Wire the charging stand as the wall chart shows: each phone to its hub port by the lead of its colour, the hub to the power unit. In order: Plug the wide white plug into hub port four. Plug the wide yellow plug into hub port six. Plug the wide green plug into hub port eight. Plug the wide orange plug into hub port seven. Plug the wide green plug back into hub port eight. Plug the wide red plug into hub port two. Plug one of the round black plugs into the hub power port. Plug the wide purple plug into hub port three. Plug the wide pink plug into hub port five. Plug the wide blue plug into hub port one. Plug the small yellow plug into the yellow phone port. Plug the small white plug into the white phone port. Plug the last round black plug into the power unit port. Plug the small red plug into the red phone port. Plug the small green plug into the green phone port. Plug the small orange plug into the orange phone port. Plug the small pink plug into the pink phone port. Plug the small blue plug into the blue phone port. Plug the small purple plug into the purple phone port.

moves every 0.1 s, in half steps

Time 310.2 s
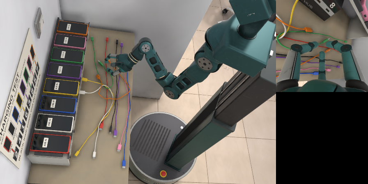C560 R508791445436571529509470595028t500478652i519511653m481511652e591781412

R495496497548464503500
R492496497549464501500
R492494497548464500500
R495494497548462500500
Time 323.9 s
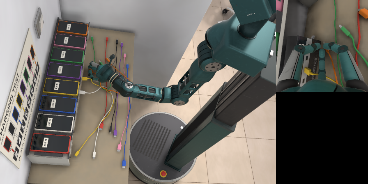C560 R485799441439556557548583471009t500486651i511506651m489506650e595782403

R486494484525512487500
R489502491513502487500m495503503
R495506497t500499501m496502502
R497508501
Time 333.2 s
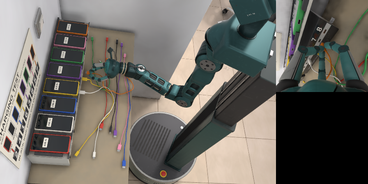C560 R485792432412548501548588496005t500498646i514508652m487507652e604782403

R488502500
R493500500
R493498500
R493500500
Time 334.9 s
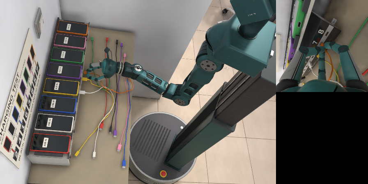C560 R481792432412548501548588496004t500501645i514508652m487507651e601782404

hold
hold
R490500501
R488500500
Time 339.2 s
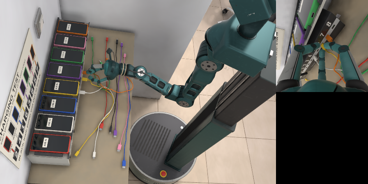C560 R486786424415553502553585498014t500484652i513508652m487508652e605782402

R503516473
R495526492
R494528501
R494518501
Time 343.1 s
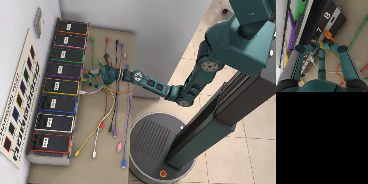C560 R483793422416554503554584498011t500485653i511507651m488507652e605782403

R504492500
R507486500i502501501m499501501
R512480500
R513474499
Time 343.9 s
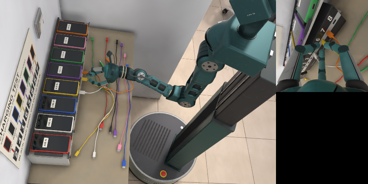C560 R486787422416554503554584498014t500485653i513508652m487508653e607782402

hold
R516494520496512509500
R532486542494528517500
R544484561489542521500
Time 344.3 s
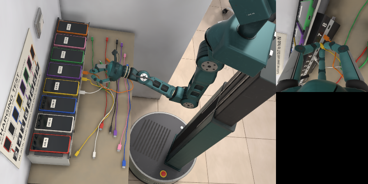C560 R490785428413547513546588489014t500485653i513508652m487508653e611782401

R543486573486550522500
R538496577483552515500
R532508575481552507500
R530526572481552500500
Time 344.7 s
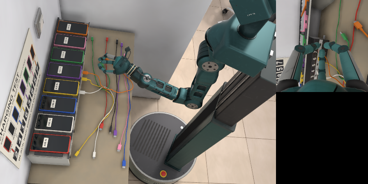C560 R498785445418542539528589463014t500485653i513508652m487508653e615781400

R528538563480550494500
R522548547483540489500
R515550531489528488500
R507546514494514491500
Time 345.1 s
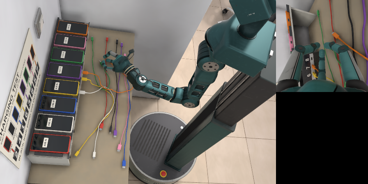C560 R503795454433552553523582447014t500485653i513508652m487508653e611782402

R502536504
R500520500
hold
R500500500
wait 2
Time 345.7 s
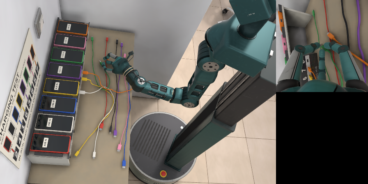C560 R503799455434553553523582447014t500485653i513508652m487508653e610782402

R491506506501504498500
R484510514501508498500
R486510510
R495508504
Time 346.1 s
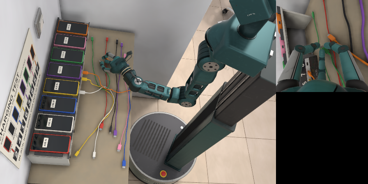C560 R501800456436553556521582446014t500485653i513508652m487508653e607782403

R500508500
R501504498
R498504496
R494504494
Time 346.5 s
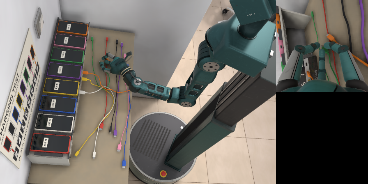C560 R501801456436553556521582447013t500485653i513508652m488507652e606782403

R492502495
R492502495m497502501
R493502496
R494502494
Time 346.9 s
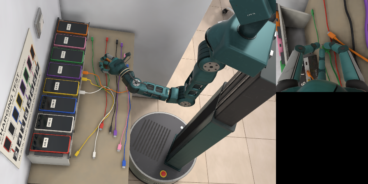C560 R500801455436553556521582447012t500485653i513508652m489506651e605782403

R494504494m495503502
R495506497
hold
Rm498501501
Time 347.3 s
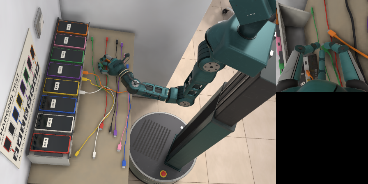C560 R499802454436553556522582446015t500485653i513508652m485509653e605782403

hold
hold
Rm502499500
Rm502499499
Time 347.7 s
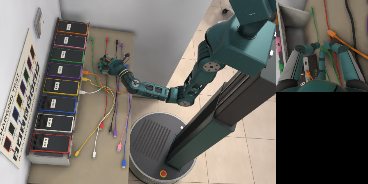C560 R499802454436553556522582446016t500485653i513508652m485509653e605782403

hold
R500498500500494500500
R502496501500490500500
R505494503500492500500
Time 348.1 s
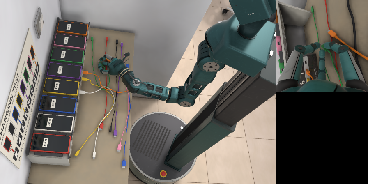C560 R499802454434553553524582447014t500485653i513508652m486508652e606782403

R505494503
R503500502
hold
R500504500503500499500
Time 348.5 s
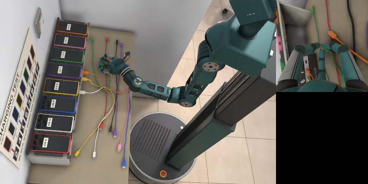C560 R499801455433553552524582448014t500485653i513508652m486508652e607782402

R500506500504500498500
R500506500505500496500
R498506499503500495500
R498506499503500495500
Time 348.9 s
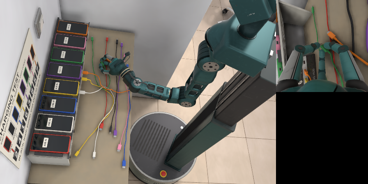C560 R499802455435553554526583450014t500485653i513508652m486508652e607782403

R498504499505500496500
hold
R500500500501500498500
hold
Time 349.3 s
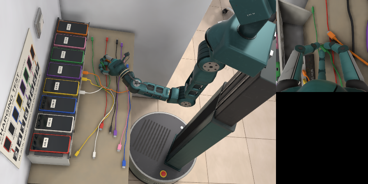C560 R499803455436554555528583452014t500485653i513507652m486508652e606782403

hold
Rt500503500i498499501m502499500
Rt500502499i498499499m502499499
Rt500506498i494496497m507496497
Rt500501500i499500500m501500500
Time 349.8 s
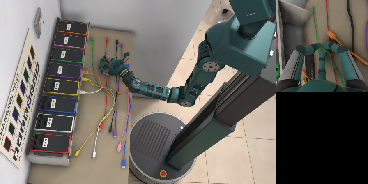C560 R499803455436554555528583452010t500487652i511506652m488507652e606782403

Rt500503499i496498498m503498498
Rt500505498i492495496m507496496
Rt500506497i490494495m509495495
R498498496
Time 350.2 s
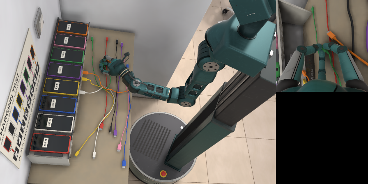C560 R499803455436554555528583452005t500492651i510506652m489506651e606782403

R494498494
R491498492
R491500492
R493502493
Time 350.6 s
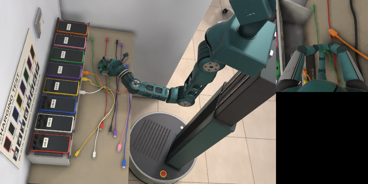C560 R498803453436554555528583452004t500492650i510506652m489506651e605782403

R496504495
hold
hold
hold
Ri492496496m507496497
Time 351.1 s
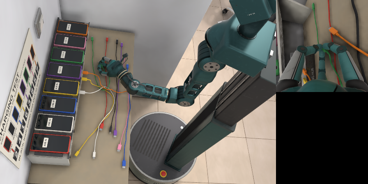C560 R497803453436554555528583452004t500492650i510506652m489506651e604782403

Rt500498501i497498498m503498499
Rt500494502i502501500m499501501
Rt500492503i503502501m498501501
Rt500493502i504502501m498501501
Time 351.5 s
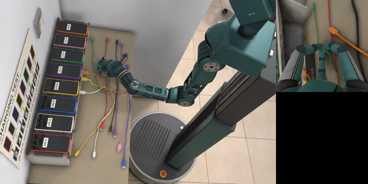C560 R497803452436554555528583452010t500488652i511506652m488507652e605782403

Rt500497501m498501500
R500500500i504502501
R500496500
R499490502i504503501m501500500
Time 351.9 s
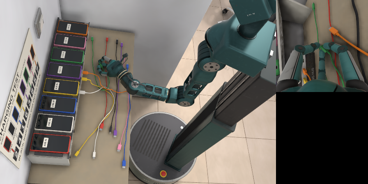C560 R497803452436554555528583452014t500484653i512507652m486508652e604782403

R500484500i504502501
R503484502498500503500i501501500
R512488508493502507500i499499500
R514494511493502507500
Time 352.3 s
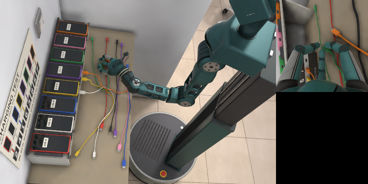C560 R498800453435554554526582450016t500484653i515509653m487508652e606782403

R512498510496500507500
R507502507498500503500
hold
hold
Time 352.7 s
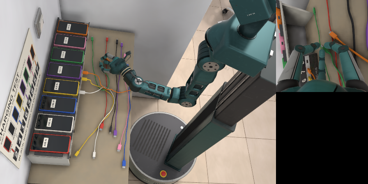C560 R500800455434553553524582448015t500484653i514508653m487508652e607782402

hold
hold
R505500503499510502500
R511500505499518502500
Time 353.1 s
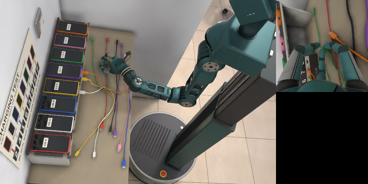C560 R500800455435553555522582447015t500484653i514508653m487508652e607782403

R508504503
R503506502498504499500
R501506503
R499506502
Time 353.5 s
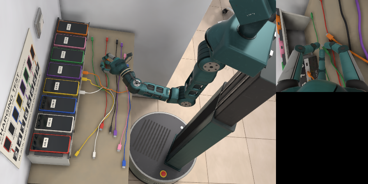C560 R502801456438553558519581445015t500484653i514508653m487508652e606782403

R497504498
R496502495
R496500495
R495502497
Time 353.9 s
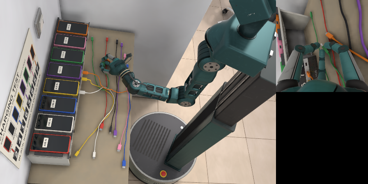C560 R501801455438553558519581445015t500484653i514508653m487508652e605782403

R493500496
R493500496
R493500496
R494500494
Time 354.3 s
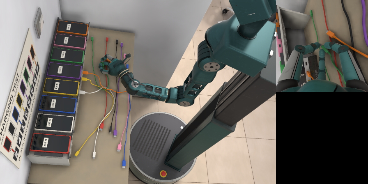C560 R500801454438553558519581445015t500484653i514508653m487508652e604782403

R494500494
R495502497
hold
R498500499
